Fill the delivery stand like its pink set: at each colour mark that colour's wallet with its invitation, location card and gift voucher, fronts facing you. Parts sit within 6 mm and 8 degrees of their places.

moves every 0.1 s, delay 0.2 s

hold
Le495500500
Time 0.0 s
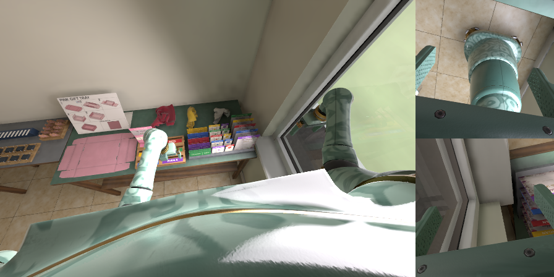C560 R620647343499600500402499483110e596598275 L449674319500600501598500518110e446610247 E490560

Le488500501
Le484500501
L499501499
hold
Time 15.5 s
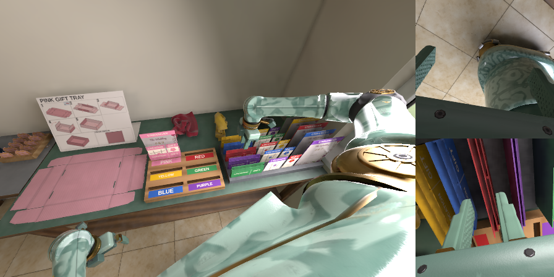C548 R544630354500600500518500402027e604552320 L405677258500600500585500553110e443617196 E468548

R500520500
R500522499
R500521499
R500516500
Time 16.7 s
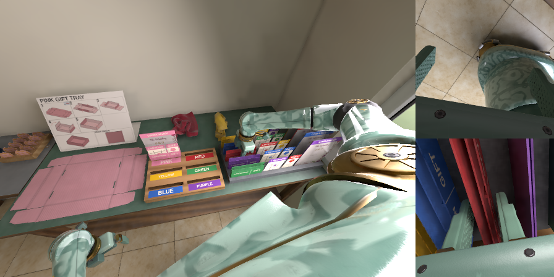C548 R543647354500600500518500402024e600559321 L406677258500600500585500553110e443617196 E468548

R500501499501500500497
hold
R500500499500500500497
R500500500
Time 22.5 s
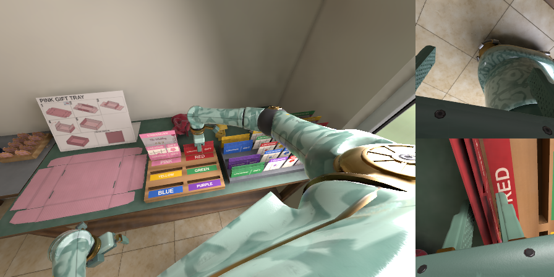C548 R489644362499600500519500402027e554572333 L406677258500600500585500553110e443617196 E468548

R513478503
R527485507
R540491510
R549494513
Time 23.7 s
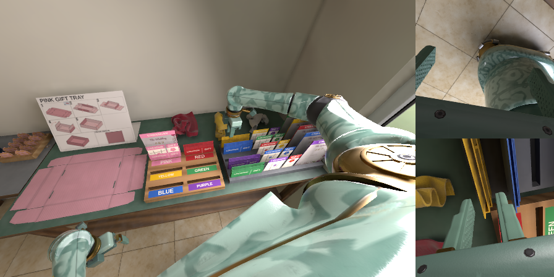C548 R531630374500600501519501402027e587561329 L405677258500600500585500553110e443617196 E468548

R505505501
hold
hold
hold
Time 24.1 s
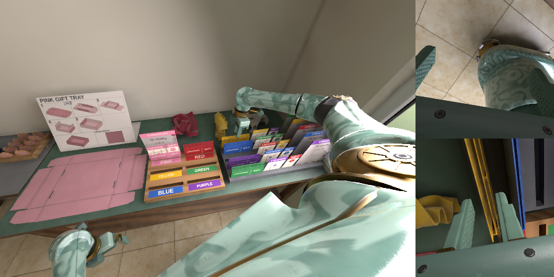C548 R539632376500600500519501402027e590560327 L406677258500600500585500553110e443617196 E468548

R500507500
R500515499
R500523499
R500526500
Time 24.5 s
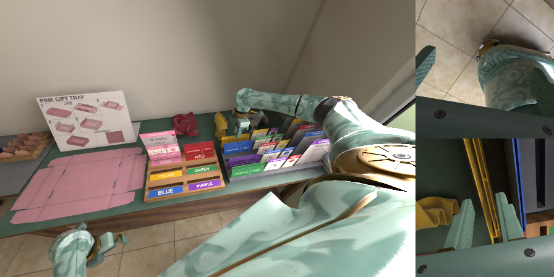C548 R539634376500600501519501402027e590561327 L406677258500600500585500553110e443617196 E468548

R501524500
R500518500
R500511499
R500506500
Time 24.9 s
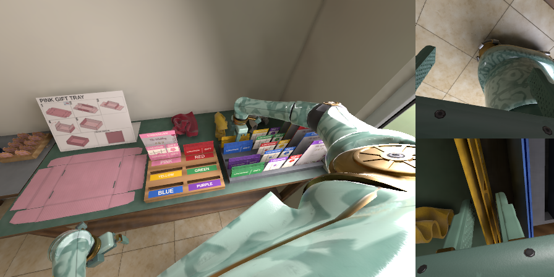C548 R539644376500600500519500402027e588565327 L406677258500600500585500553110e443617196 E468548

hold
hold
hold
R500500499500500500497
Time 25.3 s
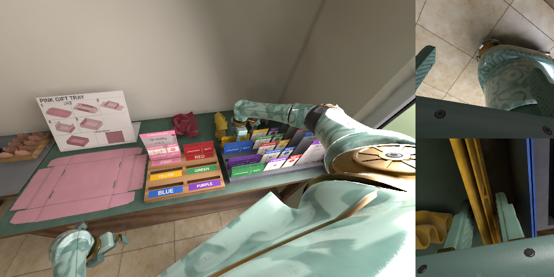C548 R539646376500600500519501402027e587567327 L406677258500600500585500553110e443617196 E468548

hold
R500500499500500500497
R500500500
R500500500500500500497
hold
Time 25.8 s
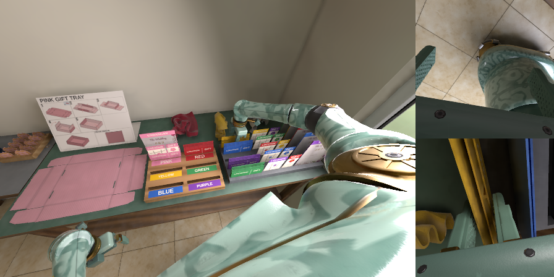C548 R539646376500600500519501402021e587567327 L406677258500600500585500553110e443617196 E468548

R500500500500500500497
hold
R500500500500500500497
hold
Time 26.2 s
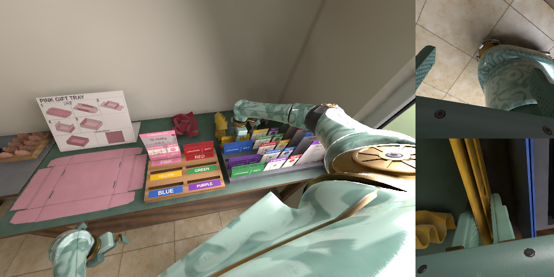C548 R539646376500600500519500402015e587567327 L406677258500600500585500553110e443617196 E468548

R500500500500500500497
hold
R500494499
R500482499
R499468499
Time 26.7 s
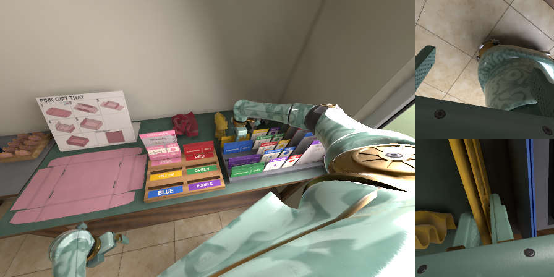C548 R539646376500600500519500402013e587567327 L406677258500600500585500553110e443617196 E468548

R498456498
R492450496
R485451492e503479504
R475457486
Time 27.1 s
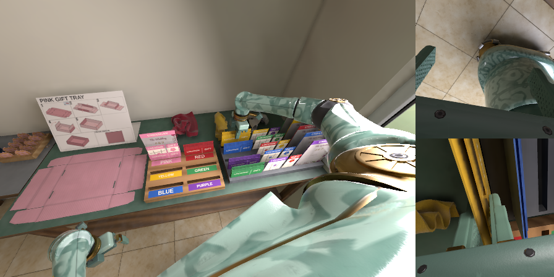C548 R538634376500600501519501402013e590561327 L406677258500600500585500553110e443617196 E468548

R465465481
R458477478
R454485477
R452493476
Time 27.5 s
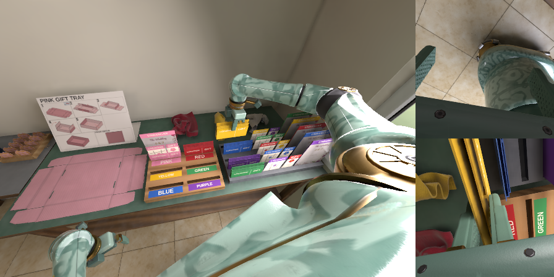C548 R529616371500600501519501402013e589555329 L405678258500600500585500553110e443617196 E468548

R452499475
R452504475501500500500
R452507476502500500500
R451508476504500501500
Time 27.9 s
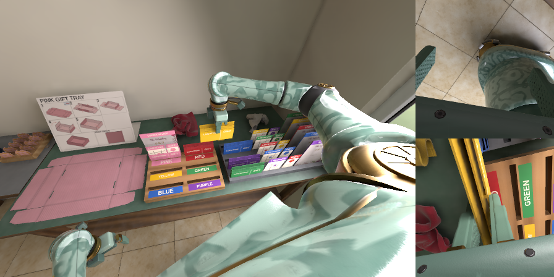C548 R509612360500600501519501402013e577556334 L405678258500600500585500553110e443617196 E468548

R453510477505501501500
R454511478506500500500
R453512478506500500500
R454513478507500500500
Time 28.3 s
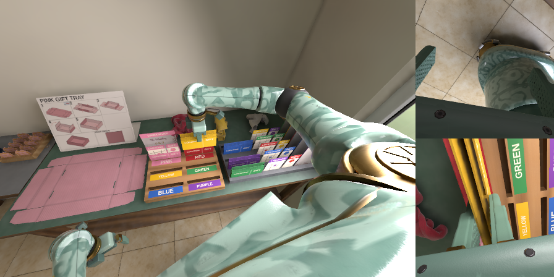C548 R491615352500600505518505402013e561559337 L406678258500600500585500553110e443617196 E468548

R454514478507500500500
R455516478506500500500
R456519479505500500500
R460522481505500501500
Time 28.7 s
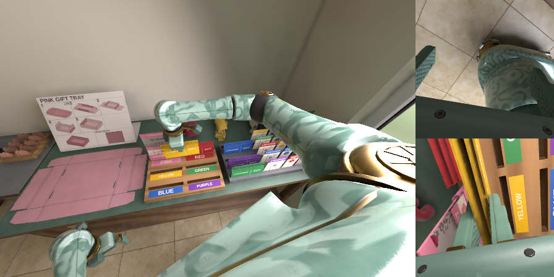C548 R469621341501599515518515403013e541563335 L406678258500600500585500553110e443617196 E468548

R469525484
R480523490
R490519495501500500500
R497513499
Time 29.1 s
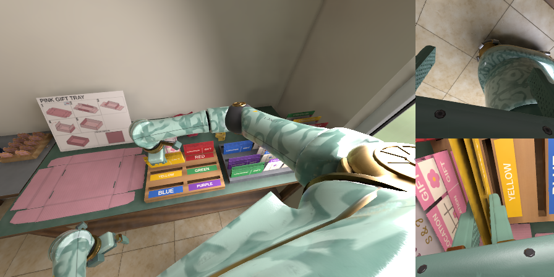C548 R452630333501598521518521404013e524568329 L406678258500600500585500553110e443617196 E468548

hold
hold
hold
R501506499
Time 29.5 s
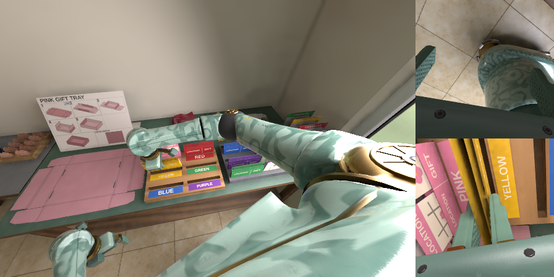C548 R449635332501598522518522404013e521571326 L406678258500600500585500553110e443617196 E468548

R501511499499499500500
R501510499
R500506499
R500504498
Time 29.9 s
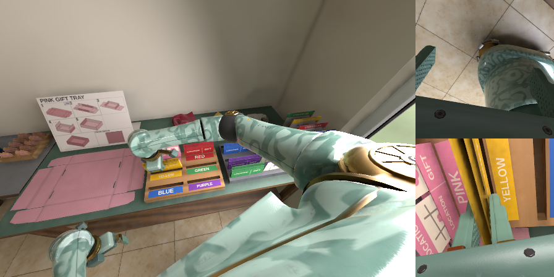C548 R450638332501598522518521404013e521572325 L406678258500600500585500553110e443617196 E468548

R500503498
R499503500497500499500
R498505502493500499500
R499507504491500500500
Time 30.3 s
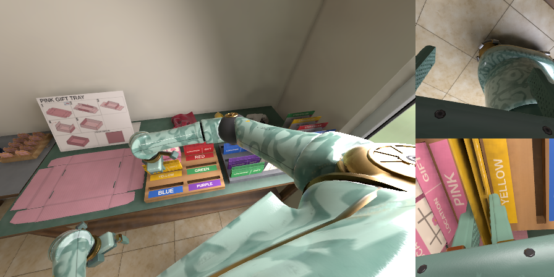C548 R450640331501598521518521404013e521573325 L406678258500600500585500553110e443617196 E468548

R500509506490500502500
R501509506490500502500
R501509505492500501500
R501508503494500501500
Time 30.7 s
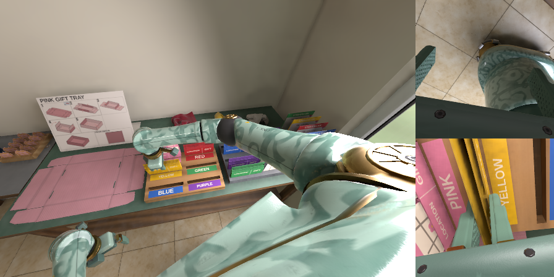C548 R449643333501600509519509402013e520574324 L406678258500600500585500553110e443617196 E468548

R500505501
R501502501499500500500
hold
R500500500
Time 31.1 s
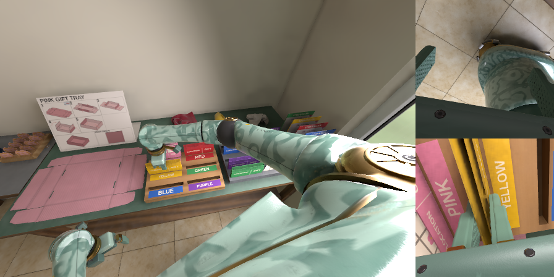C548 R449646334499600500519500402013e520576323 L406678258500600500585500553110e443617196 E468548

hold
R500500500500500500514
hold
hold
hold
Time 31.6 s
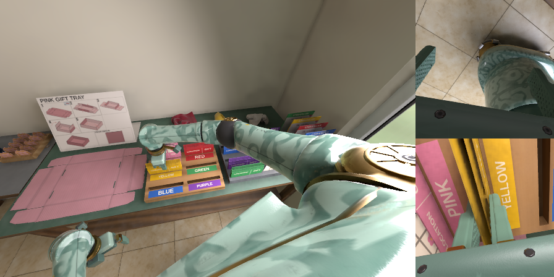C548 R449646335500600499519499402013e520576323 L406678258500600500585500553110e443617196 E468548

R500498500
R501489499
R501478499
R501471500
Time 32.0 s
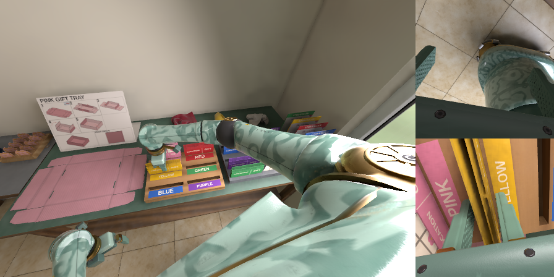C548 R449646335500600499519499402027e520576323 L406678258500600500585500553110e443617196 E468548

R503473500
R513480499
R526487498
R540492498
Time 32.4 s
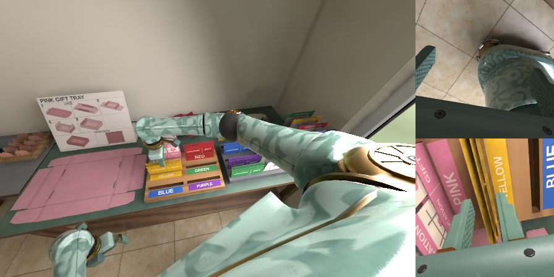C548 R450635335499600500519500402027e522571326 L406678258500600500585500553110e443617196 E468548

R551495498
R555497497
R556498497
R556500497500500499500
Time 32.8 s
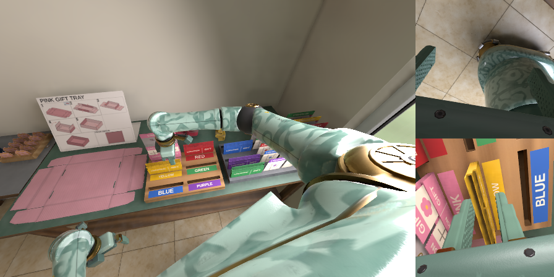C548 R465631334499600500519500402027e538570332 L406678258500600500585500553110e443617196 E468548

R556500497
R556500497
R556501497
R556501497500500500500
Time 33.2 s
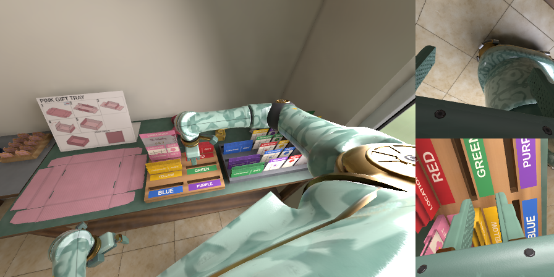C548 R488630333499600501519501402027e561568334 L406678258500600500585500553110e443617196 E468548

R556501497
R555501497
R555501498
R555501497
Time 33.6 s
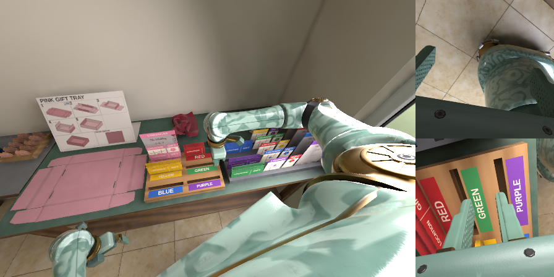C548 R511630332499600501519501402027e584563329 L405678258500600500585500553110e443617196 E468548

R553502498
R549503498
R541504498
R527505498
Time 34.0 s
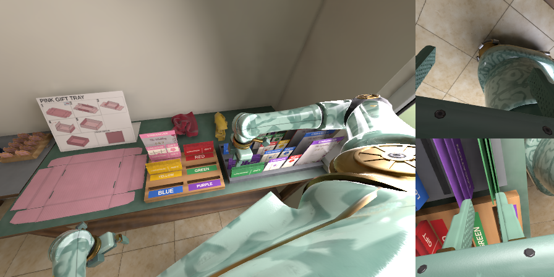C548 R534630331499600501519501402027e604554319 L405678258500600500585500553110e443617196 E468548

R516506499
R507505500
hold
hold
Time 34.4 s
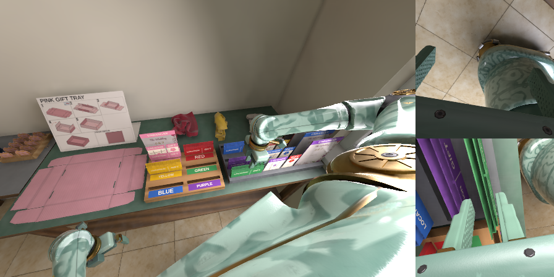C548 R547632331499600501519501402027e612548312 L405678258500600500585500553110e443617196 E468548

hold
hold
R499507500
R499515500
R500522500
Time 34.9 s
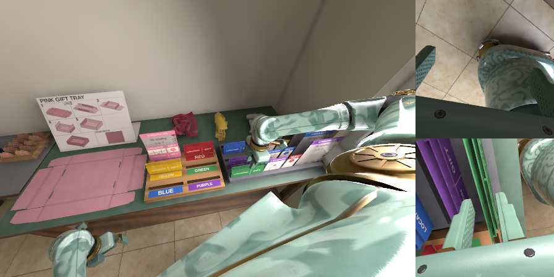C548 R548633331499600501519501402027e612548312 L405678258500600500585500553110e443617196 E468548

R500526500
R500523500
R500518499
R500511499
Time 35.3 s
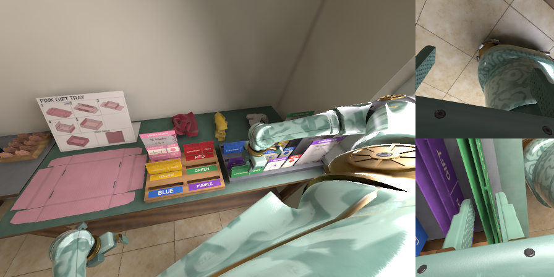C548 R547641331499600501519501402027e610552314 L405678258500600500585500553110e443617196 E468548

R500506500
hold
hold
R500500500500500500497
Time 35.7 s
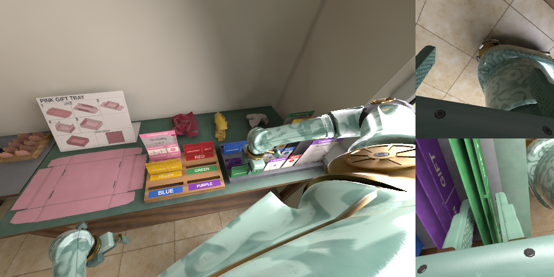C548 R547647331499600501519501402027e608555315 L405678258500600500585500553110e443617196 E468548

hold
R500500500500500500497
hold
R500500499500500500497
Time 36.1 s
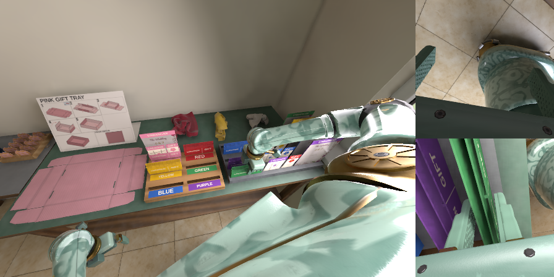C548 R547647331499600501519501402021e608555315 L405678258500600500585500553110e443617196 E468548

hold
R500500500500500500497
R500500500
R500500500500500500497
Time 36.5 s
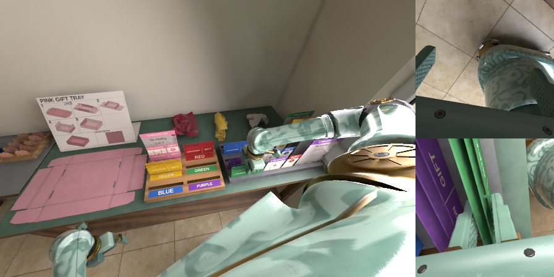C548 R547647331499600501519501402015e608555315 L405678258500600500585500553110e443617196 E468548

hold
R500500500500500500497
hold
R500498500
R500487500
R500473500
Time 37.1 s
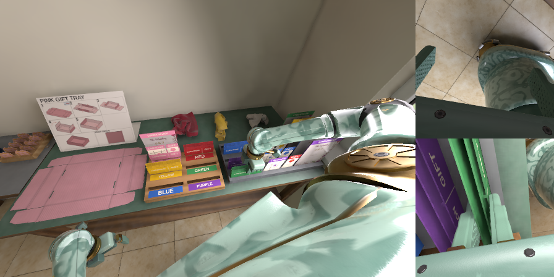C548 R547647331499600500519501402013e608555315 L405678258500600500585500553110e443617196 E468548

R498458500
R492450501501500500500
R481449504502500500500
R470454507503500500500
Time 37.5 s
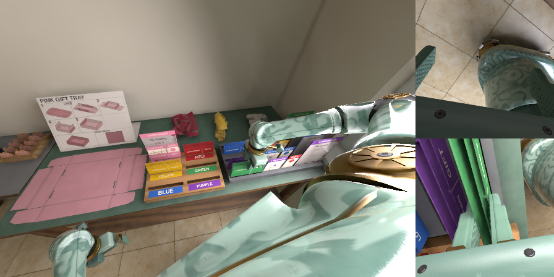C548 R547636331499600501519501402013e611550313 L405678258500600500585500553110e443617196 E468548

R458465510504500499500
R450476512505500499500e462517532
R445486513506500500500
R444493511507500500500
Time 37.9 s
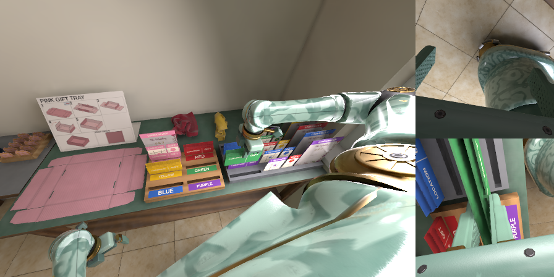C548 R538618333499600504519504402013e606550318 L405678258500600500585500553110e443617196 E468548

R444502507507500500500
R444509505506501500500
R450522504506500500500
R459534503505500500500
